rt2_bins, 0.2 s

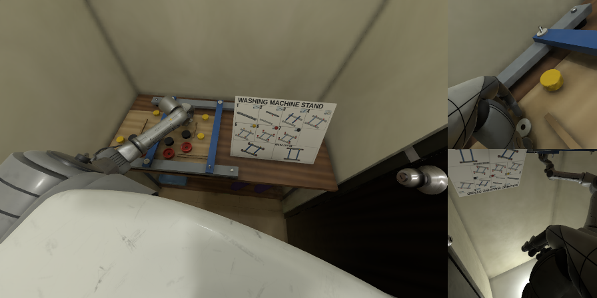R 80 -290 192, 44 -35 82, 52 85 9, 104, tips 9 -10 133, 25 112 135, 7 113 135, -11 113 131. L 630 452 12, 1 1 -100, -99 -11 -1, 23, tips 15 -24 123, 17 -77 124, 7 -47 80, -11 -43 71. Base. Camera 114 27 719, 49 20 -85, 38 -93 0

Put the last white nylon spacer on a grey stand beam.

0 128 128 128 128 128 128 0 128 128 128 128 128 128 128 128 128 128 128 128 128 128 128 128 128 128 204 128 126 128 128 130 128 128 128 128 128 128 128 128 128 128
